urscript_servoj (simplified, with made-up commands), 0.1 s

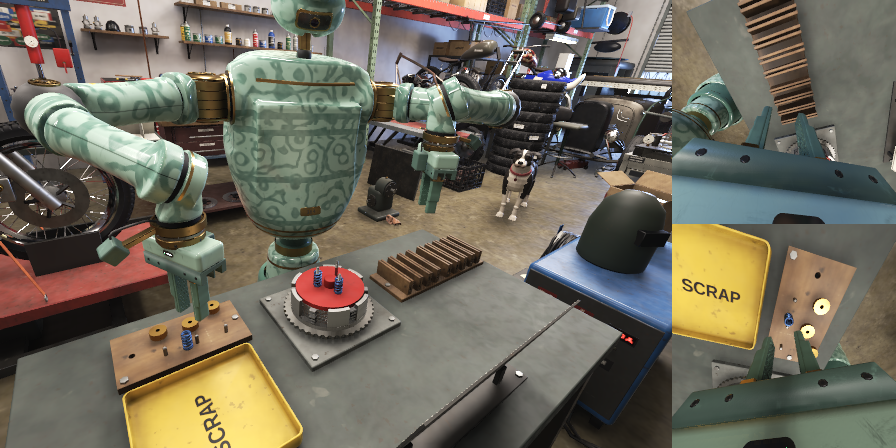R joints 97 56 -99 98 -121 97 62, 496 -317 952, 0 0 -100, -77 -64 0, 29. L joints 100 44 -86 117 -124 116 107, 416 171 1041, -1 1 -100, 95 -31 -1, 34. Torso joints 332. Base. Camera 951 -299 1304, -81 39 -43, 40 91 6
right: servoj([1.6923, 0.9771, -1.7249, 1.7038, -2.1159, 1.6984, 1.0866])
right: rq_move(188)
left: servoj([1.7455, 0.7660, -1.5028, 2.0477, -2.1607, 2.0308, 1.8673])
left: rq_move(176)
set_torso([0.332])
set_base([0.000, 0.000, 0.0000])

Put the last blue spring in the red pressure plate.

right: servoj([1.6419, 1.0018, -1.7199, 1.6875, -2.1266, 1.6489, 1.1346])
left: servoj([1.7456, 0.7666, -1.5035, 2.0466, -2.1608, 2.0307, 1.8656])
set_base([0.000, 0.000, 0.0002])
